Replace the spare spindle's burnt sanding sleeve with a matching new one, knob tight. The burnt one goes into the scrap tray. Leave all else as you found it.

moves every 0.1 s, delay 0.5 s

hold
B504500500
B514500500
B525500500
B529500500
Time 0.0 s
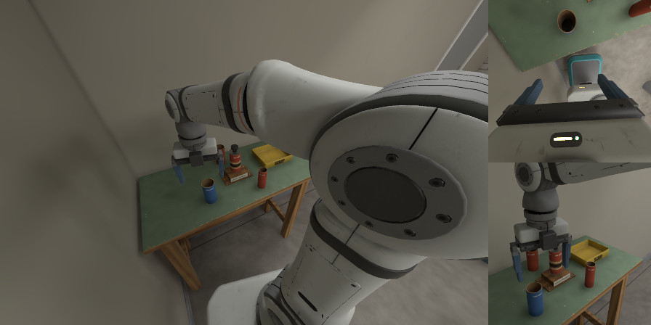C540 R469592341500600500598500521110e529517272

B526500500
B516500500
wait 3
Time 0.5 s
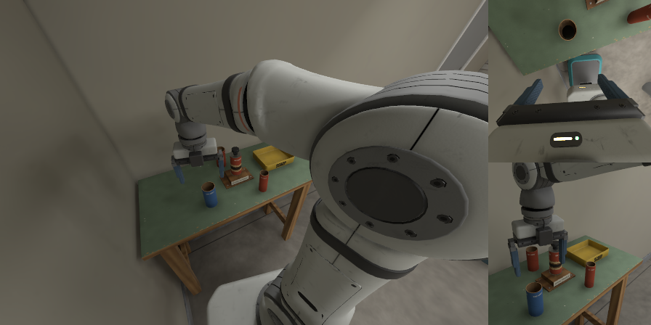C540 R469593341500600499598500521110e529517272

hold
hold
hold
R502499505500507500465
R505498512500515500500
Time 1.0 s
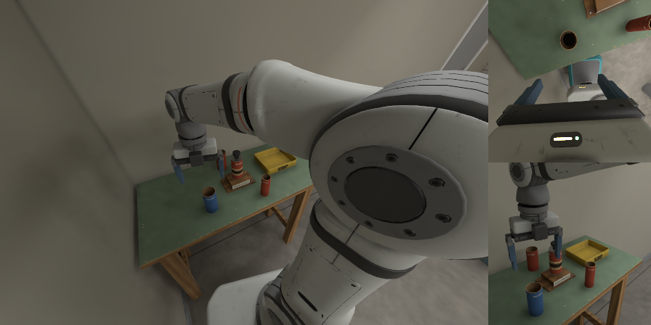C540 R469592341500600500598500521110e529517272

R509496519500519500500
R511495524500519500500
R513495529500519500500
R515495533500518500500
R516495535500518500500
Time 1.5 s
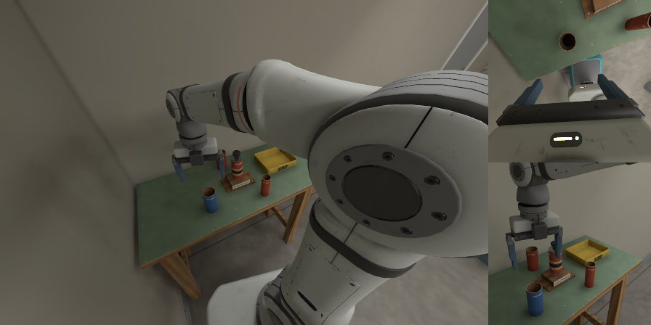C540 R470592343500600499599500512106e528517273

R516495536501519500500
R516496536501519500500
R517497536500518500500
R517498536500518500500
R516499537501519499500
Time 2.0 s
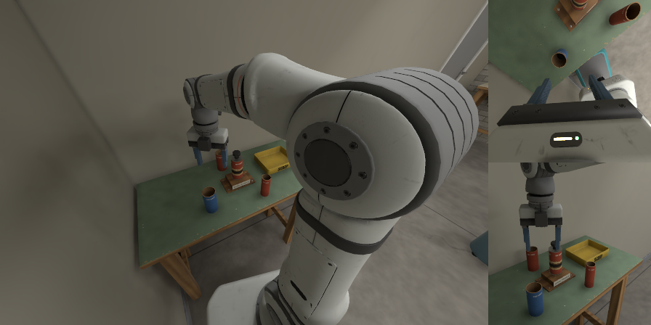C540 R476589358500600499598500478075e524518280

R516500536501519499500
R516501536500518500500
R516503535500518500500
R516505534501519500500
R513508530501519500500
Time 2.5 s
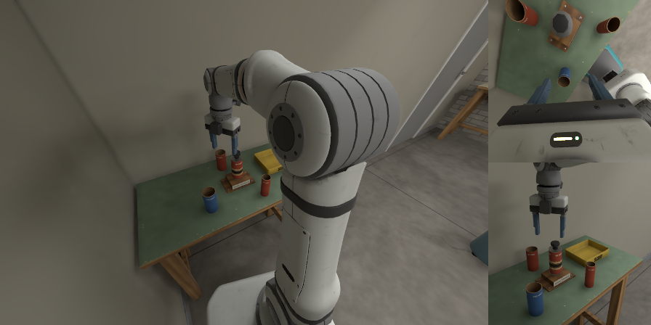C540 R485588377500600499585500447075e521520292

R511511525500518500500
R507511516500517500500
R504508508501515500500
R501505502501511500500
R500504500
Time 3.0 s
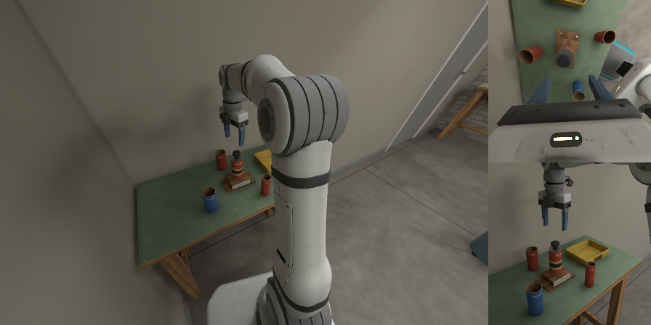C540 R493591396500600499559500420075e520524306

R500504501500502500500
hold
hold
hold
R497510498500506500475
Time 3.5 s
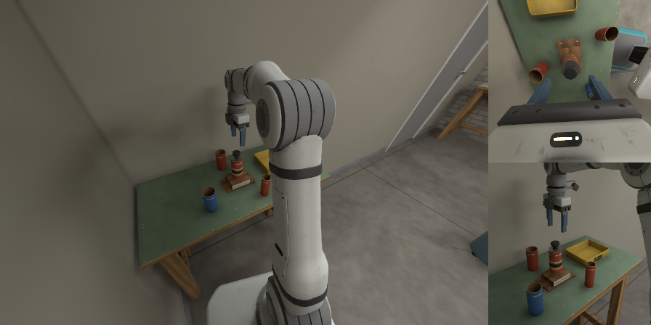C540 R495594399500600500543500410075e519526310

R495522496500513500500
R495534496500517500500
R496540497500517500500
R498535498500516500500
R499524499500515500500
R500511499500510500500
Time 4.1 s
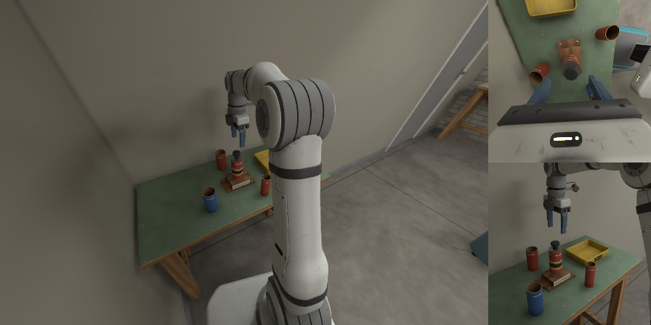C540 R494597399500600500537500407075e519526310

R500504500
hold
R500500500
R500500499500500500460
R500500499500500500460
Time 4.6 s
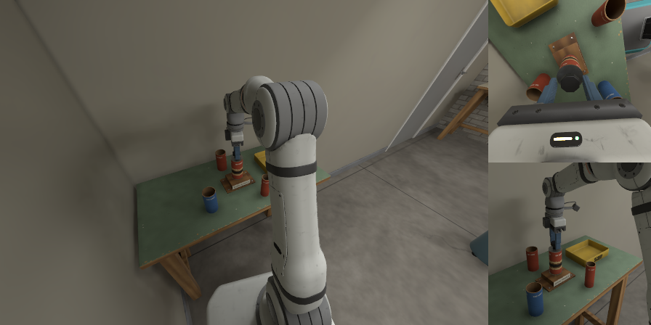C540 R493613398500600500510500400050e518527313

R500499500500500500460
R500499500500500500460
R500500500500500500462
hold
R500500500500498500500
R500500500500487500500
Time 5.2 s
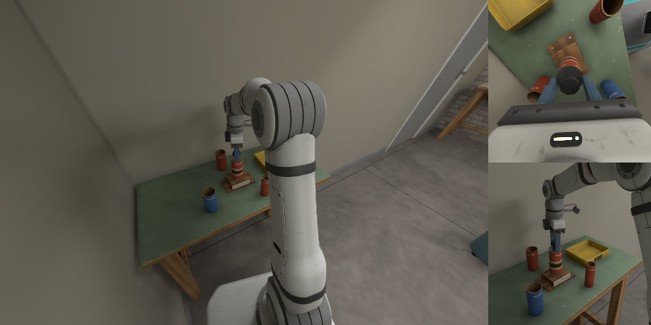C540 R493614398500600500508500400042e518527313

R500500500500472500500
R500500500500458500500
R500500500500448500500
R500500500500443500500
R500500500500441500500
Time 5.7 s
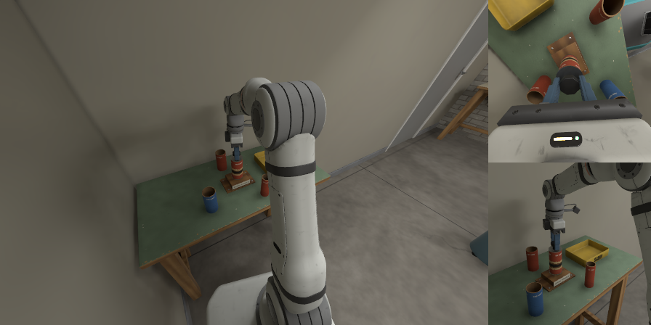C540 R493614398500600500515500401037e518527313

R500500500500441500500
R500500500500441500500
R500499500500442500500
R500499500501442500500
R500499500501441500500
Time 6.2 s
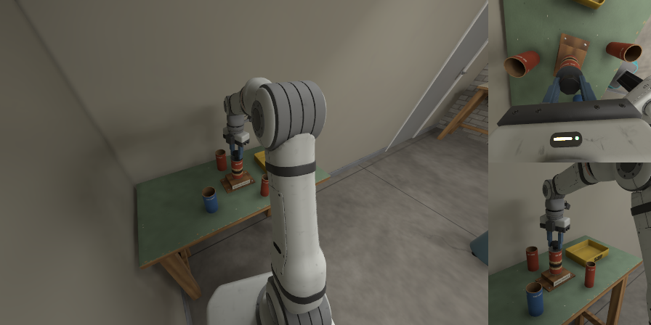C540 R493614398500600500587500450037e518527313

R500499500500441500500
R500499500500441499500
R500499500501441499500
R500499500501442500500
R500499500501442500500
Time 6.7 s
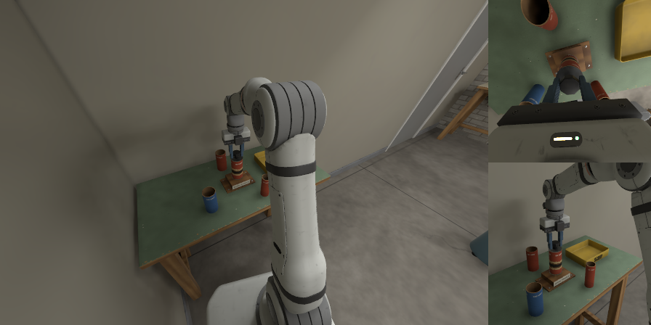C540 R493614398499600500587501550037e518527313

R500499500501441500500
R500499500501441500500
R500499500501441500500
R499499500501442500500
R499499500501442500500
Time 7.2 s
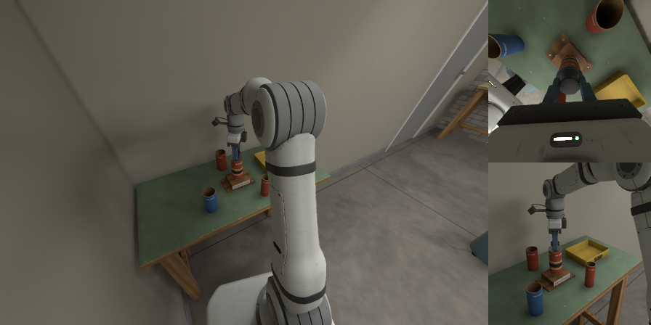C540 R493614398500600499501501600037e518527313

R499499500501443500500
R499499500501451500500
R499499500501462501500
R499499500500478501500
hold
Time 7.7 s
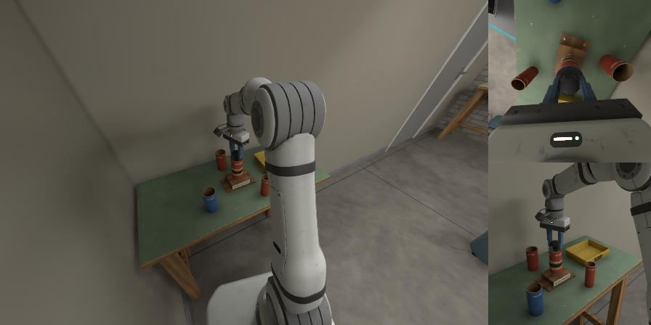C540 R492614398500600499414501551037e518527313

hold
hold
R499499500500506501510
R499499500500514501500
R499499500500525501500
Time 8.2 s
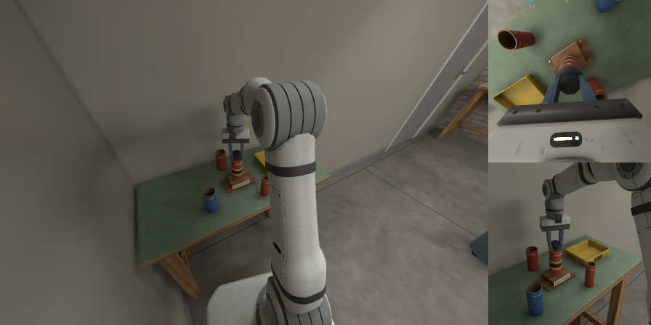C540 R493614398500600500400500497037e518527313

R500500500500534501500
R500500500500545500500
R500500500500553500500
R500500500500558500500
R501500500500559501500
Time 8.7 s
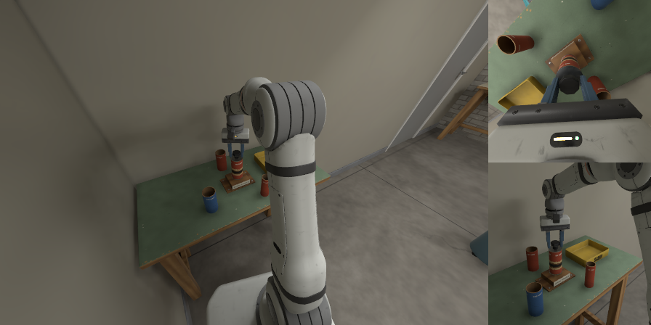C540 R492613398500600500401500515047e518527313

R500499499500559501500
R500499499500558500500
R500500500499558500500
R500500500499558500500
R500500500500559500500
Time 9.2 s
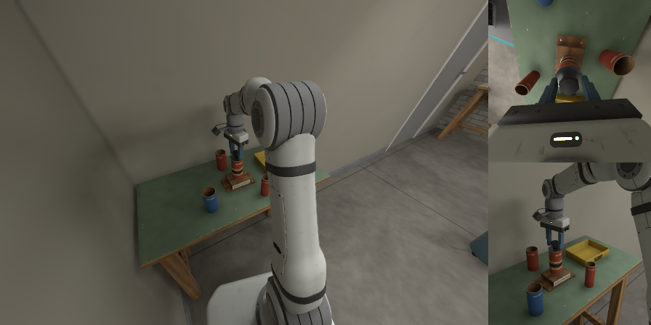C540 R492614398500600500453500588047e518527313

R500499500500559500500
R500499500500558501500
R500500500500558501500
R500500499500559500500
R500500500500559500500
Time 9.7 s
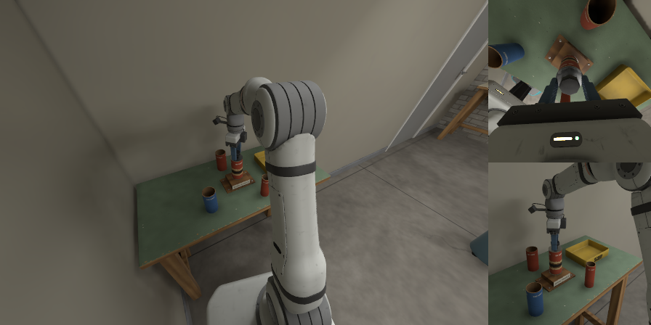C540 R492613398500600500552500585047e518527313

R500499500500558500500
R500499500500558501500
R500499500500558501500
R500500500500559501500
R500500500499559500500
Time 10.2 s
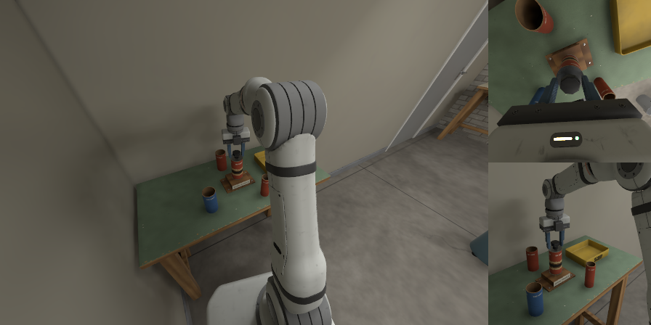C540 R492613398500600500600500497047e518527313

R500500500499559500500
R500500500500558500500
R500500500500558500500
R500499499500558500500
R500499500500557500500
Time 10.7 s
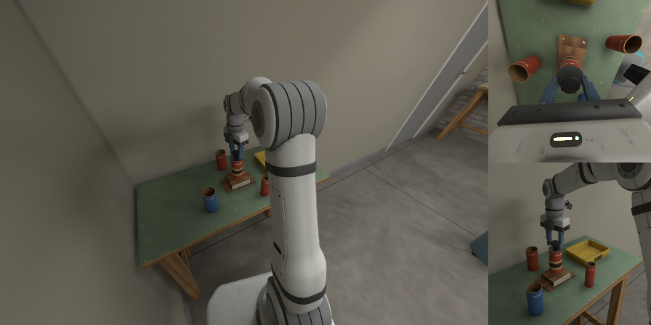C540 R492613398500600500548500412047e518527313

R500500500501551500500
R500500500500542500500
R500500500500529501500
R500500500500518500460
R500499499500506500460
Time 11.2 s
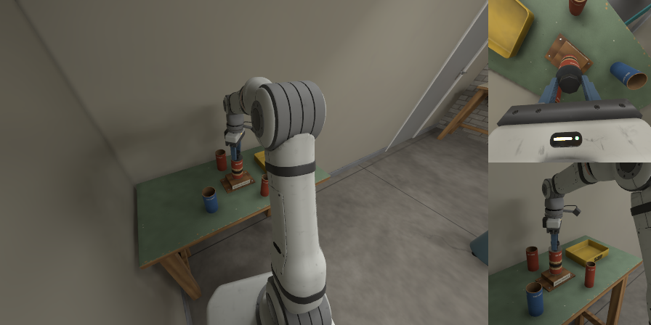C540 R492613398500600499449500414047e518527313

R500499499500493500460
R501500500500471500500
R500500500500453500462
R499500500500443500500
R499500500500442500500
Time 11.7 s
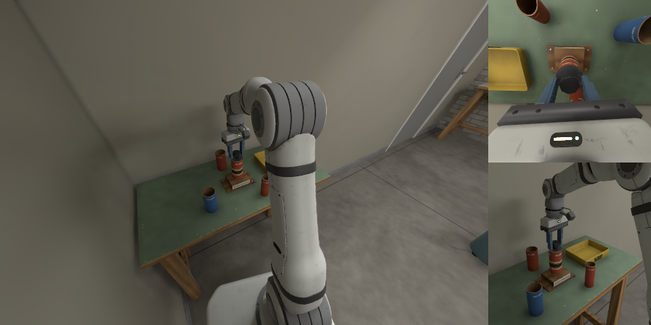C540 R492613398500600500416500446046e518527313

R499500500501441500500
R499500500501441500500
R499500500501441500500
R499500500501442500500
R499500500501442500500
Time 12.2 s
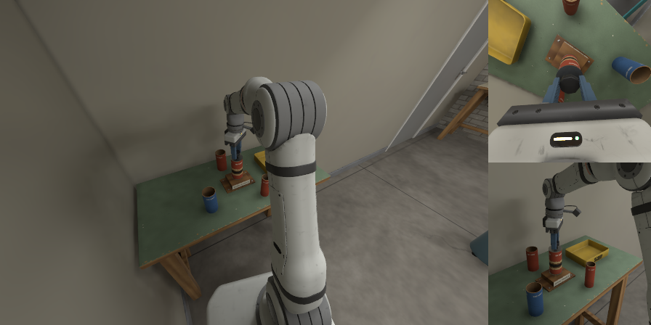C540 R492613398500600499478499403037e518527313

R499500500501441500500
R499500500500441500500
R499500500500441500500
R499500500500442500500
R499500500500442500500
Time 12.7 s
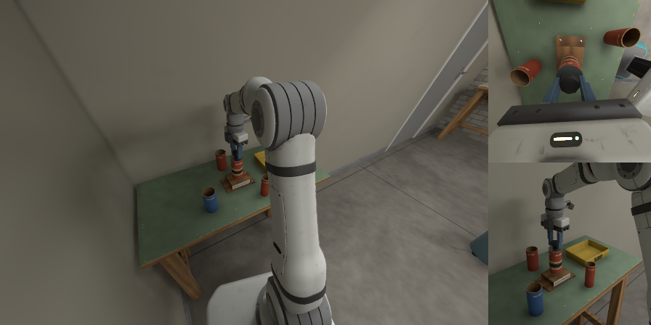C540 R492613398500600500573500432037e518527313

R499500500500441500500
R499500500500441500500
R499500500500441500500
R499500500501442500500
R499500500501442500500
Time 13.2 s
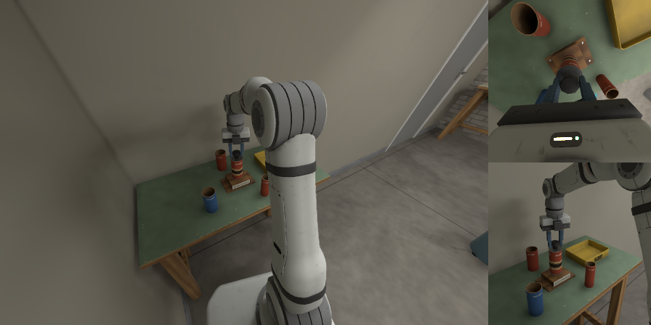C540 R492613398500600500596500529037e518527313

R499500500501441500500
R499500500501441500500
R499500500501441500500
R499500500501442500500
R499500500501442500500
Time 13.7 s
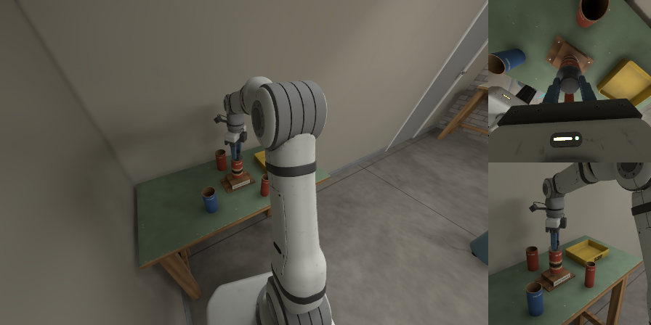C540 R493613398500600499523501597037e518527313

R499500500501441500500
R499500500501442500500
R499500500500450500500
R499500500500461500500
R499500500500477500500
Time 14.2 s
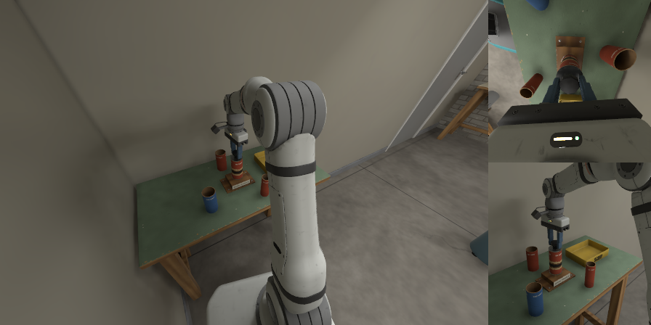C540 R493613398500600499428501569037e518527313

hold
hold
hold
R499500500500506500510
R499500500500513500500
